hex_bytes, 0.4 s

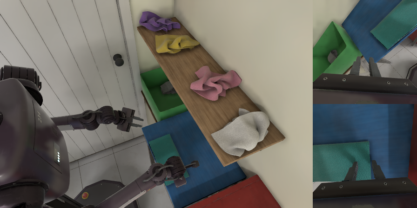R 53 973 303, 7 99 12, 36 9 -93, 38. L -126 885 558, 62 74 25, -29 52 -80, 22. Base. Camera 1800, -4 79 61, 100 5 0

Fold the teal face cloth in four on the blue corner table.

80D7FF8237FF7F782CA7C800800800800800800CD0800800800
